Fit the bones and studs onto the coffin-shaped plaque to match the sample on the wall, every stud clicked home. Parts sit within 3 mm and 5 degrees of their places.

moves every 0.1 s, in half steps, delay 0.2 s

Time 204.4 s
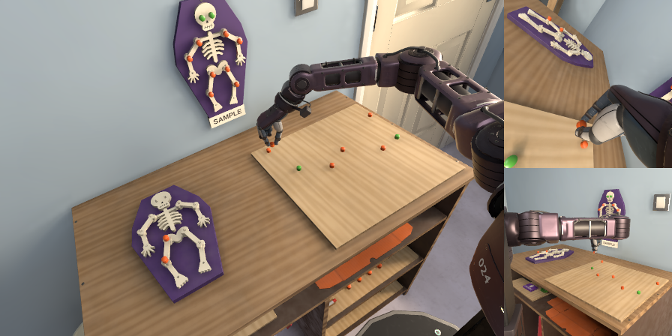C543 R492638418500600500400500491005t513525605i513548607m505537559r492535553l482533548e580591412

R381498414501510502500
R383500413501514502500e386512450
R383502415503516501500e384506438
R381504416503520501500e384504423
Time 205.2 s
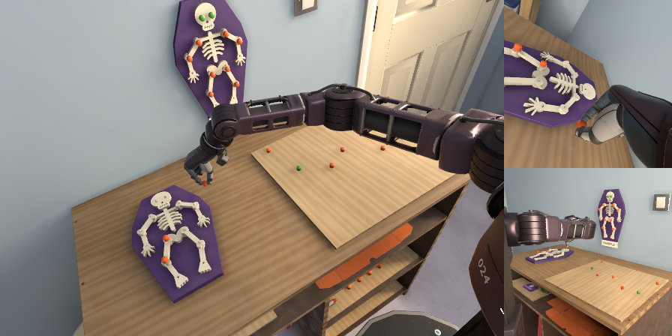C543 R445639386501600499400501508005t513525605i513548606m505537559r492535553l482533548e535597392

R494520495
hold
hold
hold
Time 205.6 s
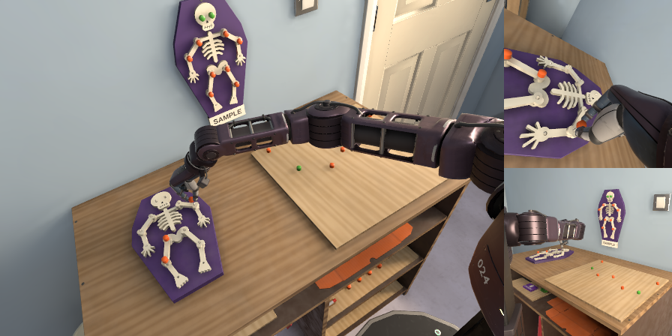C543 R438645381500600500401500513005t513525605i513548607m505537559r492535553l482533548e528600384

hold
R501498497
hold
R504498499
hold
R504498499
hold
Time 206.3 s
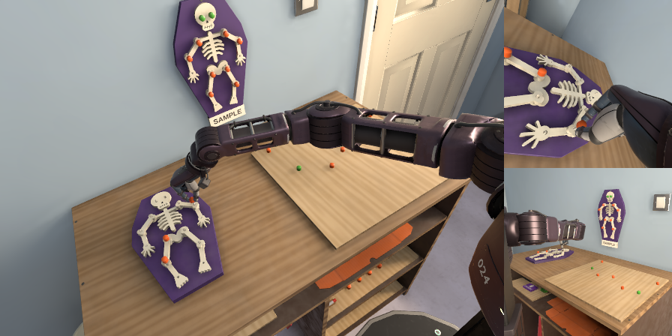C543 R438646381500600500401500513005t513525605i513548607m505537559r492535553l482533548e528600384

hold
R501506497498500501500
R501514497
R501516497
R501512497
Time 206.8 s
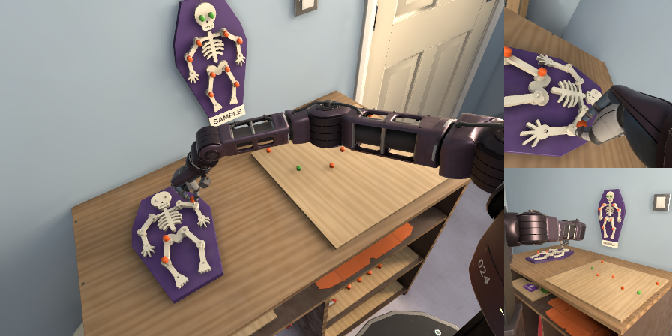C543 R438646381500600500401500513005t513525605i513548607m505537559r492535553l482533548e528600384

R502508499
R502506499
hold
hold
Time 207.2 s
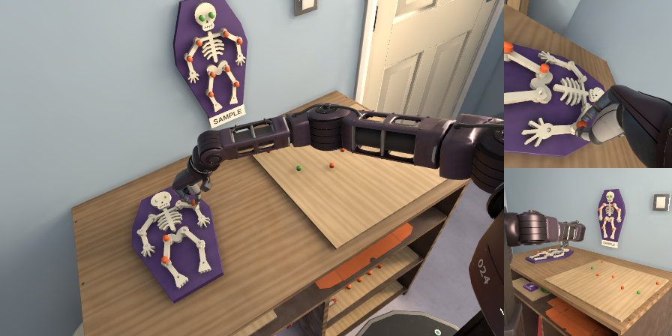C543 R438649381500600500401500513005t513525605i513548606m505537559r492535553l482533548e528602384

hold
Rt500502499i500498499
Rt500499500i500499500
Rt500498500i500502500
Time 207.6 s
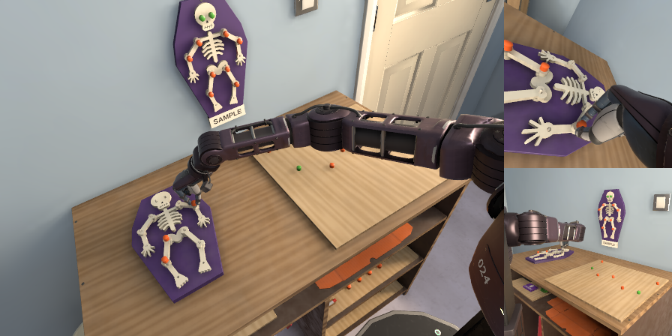C543 R438649381500600499401500513005t513525605i513548606m505537559r492535553l482533548e528602384

Rt500496500i499504500
R503498497t500491500i499512499m500500501r500500501
Rt500486499i499523498m500500502l500500501
Rt500493499i500515497r500500501
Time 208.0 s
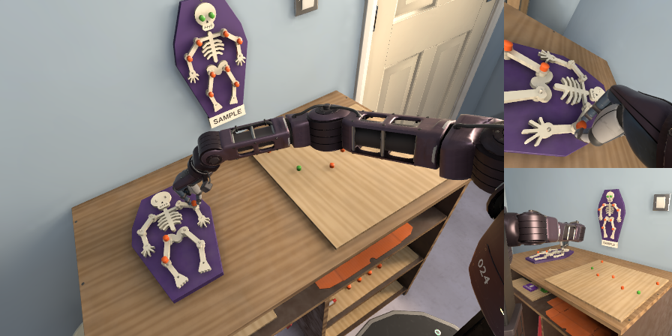C543 R438649381500600499401500513008t513522605i513548607m505537559r492535553l482533548e528602384

Rt500499499i500506498r500500501l500500501
Ri500498500m500500501l500500501
Rr500499501
R501490497
R501474497l501499501
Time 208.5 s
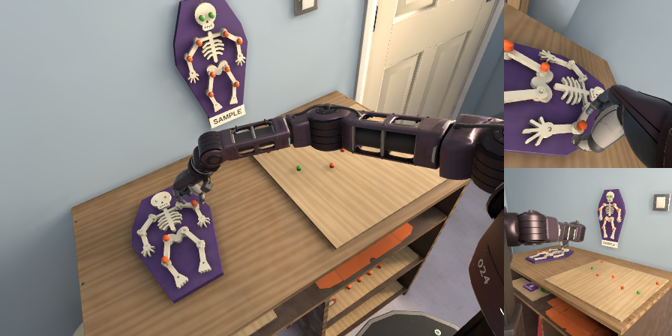C543 R438649381500600500401500513024t513514604i512564605m505537561r492535554l482533549e528602384

R517454507
R546440526
R579444546
R605462561
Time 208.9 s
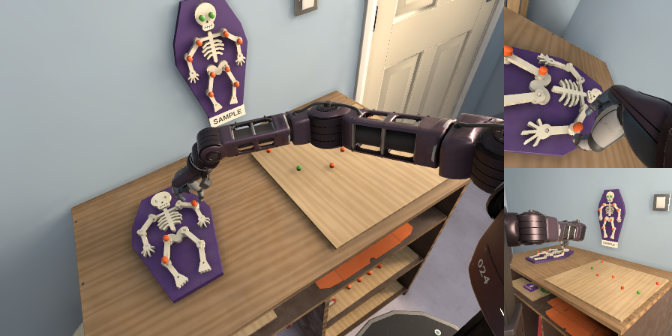C543 R440644382500600500401500513023t513515604i512563605m505537562r492534555l482533550e532599388

R620482569e614484582
R623494573e621484571
R625500572e623478560
R628500573e628480548
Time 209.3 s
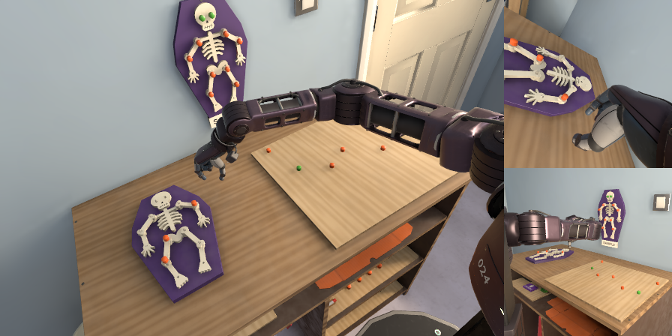C543 R457637392499600500401499513023t513515604i512563605m505537562r492534555l483532550e547597401

R628498573
R626498574
R623500573
R626500574
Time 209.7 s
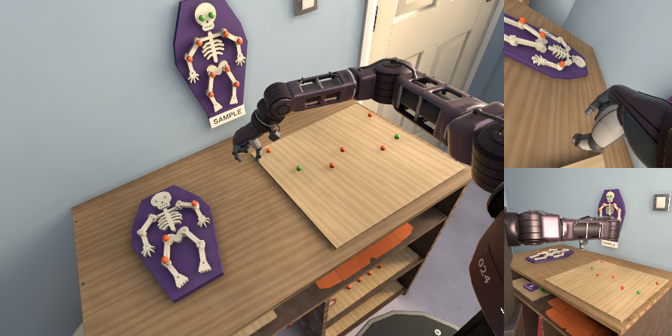C543 R481637407499600500401499513023t513515604i512563605m505537562r492534555l483532550e572593410

R624500574
R624498574e601464487
R623498573e593472481
R623498571e587480477
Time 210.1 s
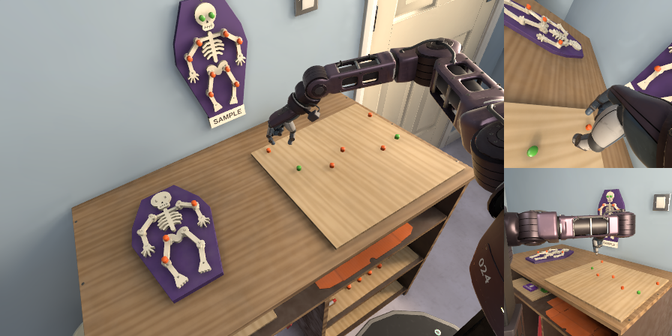C543 R506637421499600500401499513023t513515604i512563605m505537562r492534555l483532550e595585412

R623500573e576488476
R622500575
R621500573
R621500573
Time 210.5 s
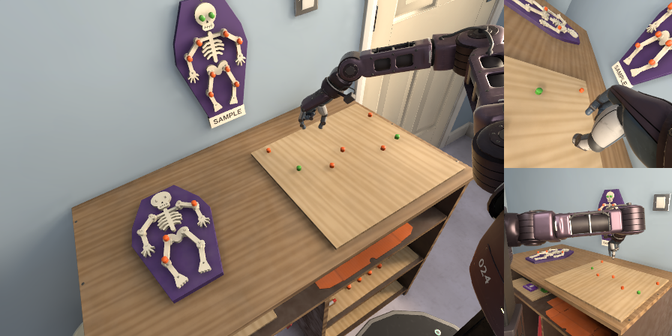C543 R530637436499600500401499513023t513515604i512563605m505537562r492534555l483532550e612580407

R623500573
R623500573
R621506571
R616516570
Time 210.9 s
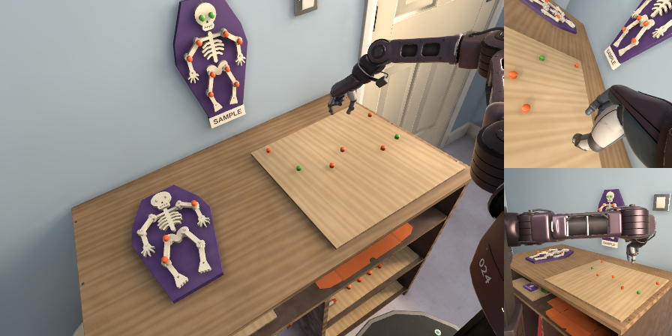C543 R554637451499600499401499513023t513515604i512563605m505537562r492534555l483532550e623582403

R598532559
R568546542
R534544521
R511528507
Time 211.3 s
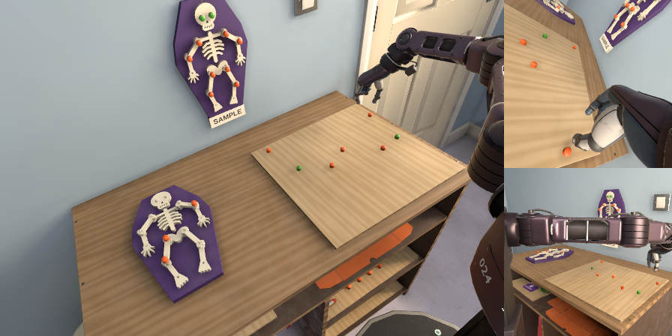C543 R577640464499600499401499513023t513515604i512563605m505537562r492534555l483532550e624588402

R502510499
hold
hold
hold
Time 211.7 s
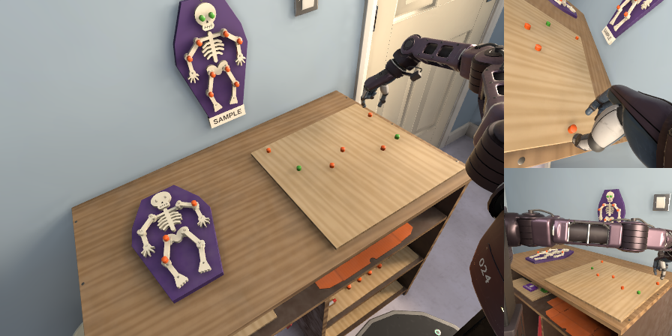C543 R582647467500600499401500513023t513515604i512563605m505537562r492534555l483532550e621591404

hold
R495500497
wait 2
R497498499
hold
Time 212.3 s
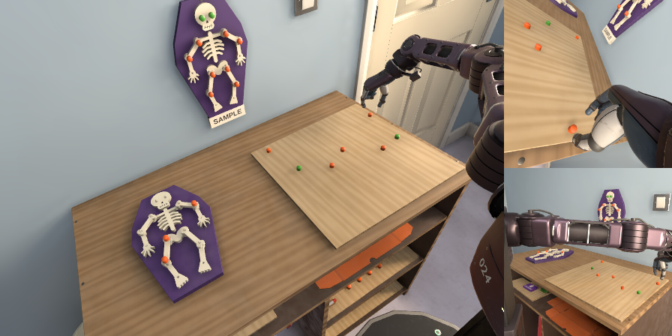C543 R582647467500600499401500513023t513515604i512563605m505537562r492534555l483532550e621591404

hold
R497512497502500499500t500504500i500495500
R497526499
R497538499t500504500i500495500
R497540499t500504500i500495500
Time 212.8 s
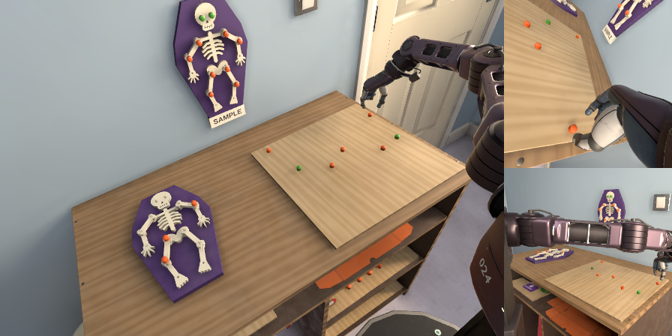C543 R582648467500600500401500513020t513517604i513561605m505537562r492534555l483532550e621592404

R497528497i500495500
R499512498t500503500i500495500
Rt500504500i500495500
Ri501495500
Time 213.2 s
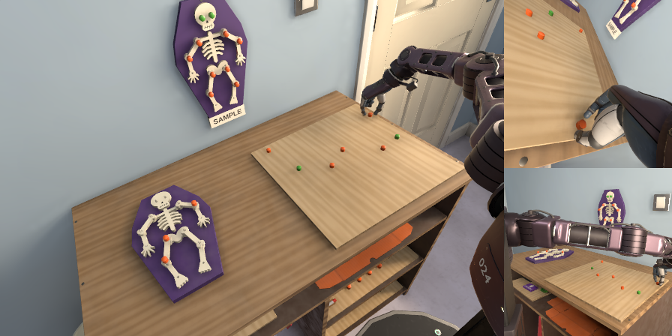C543 R581655468500600500401500513013t513521604i513556605m505537562r492534555l483532550e619595404

Rt500504500i501495500
Rt500504500i501495500
Rt500504500i500495500
Rt500501500i500498499
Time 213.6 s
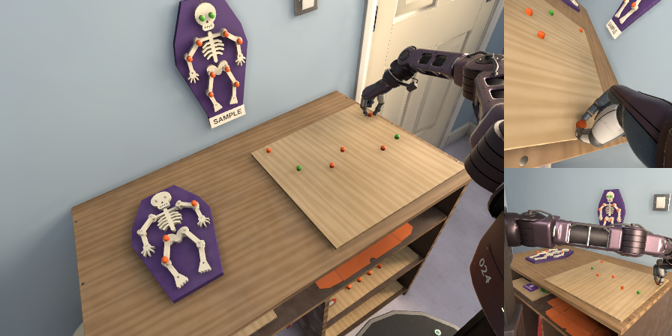C543 R582655468500600500401500513007t513525604i514550606m505537562r492534555l483532550e619595404

Rt500503499i500496498m500500499r500500499l500501499
Rm500500498r500500498l500500498
Rt501506499i501495499m500500497
Rt500506499r500500498l500500498
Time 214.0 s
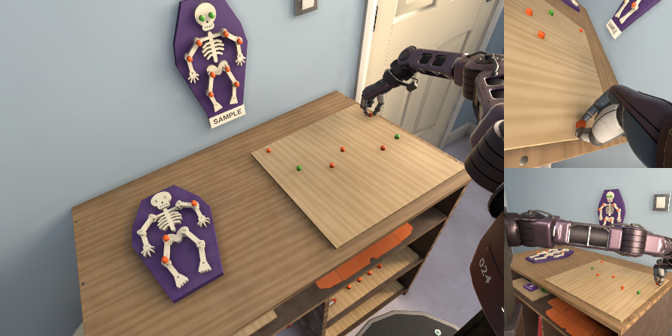C543 R582655468500600500401500513005t513525605i513548605m505537562r492534555l482533550e619595404

hold
R499492496t500504499r499501499
R499478496
R494458495
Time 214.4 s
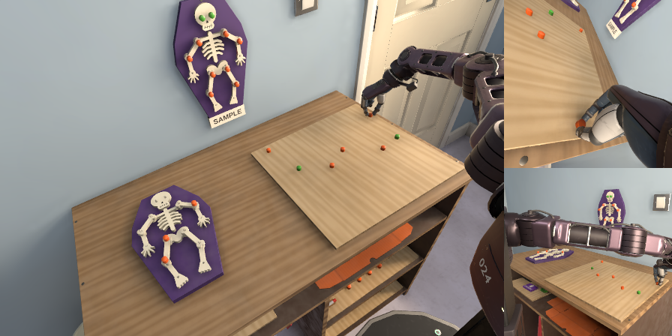C543 R582655468500600500401500513004t513526605i514548606m505537559r492534553l482533548e619595404

R489440491i500496499
R467430475500498500500
R436430451500496500500t500503499
R410446432500494500500
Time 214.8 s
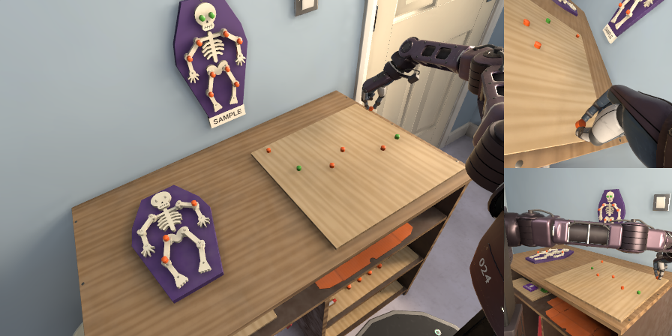C543 R580647467500600500401500513005t513526605i513548606m505537559r491534552l482533547e621592404

R393468420500494500500r500500501
R386486416500494500500
R385496414498494501500m500500501
R385500414499494503500
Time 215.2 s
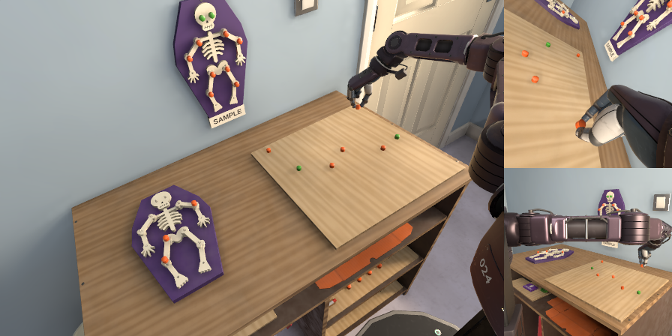C543 R563637454501600501400501509005t512525604i513548606m505537559r491534553l482533547e625585401

R385500414499494503500
R385500414500494500500
R385498414500494500500
R385500414500494500500
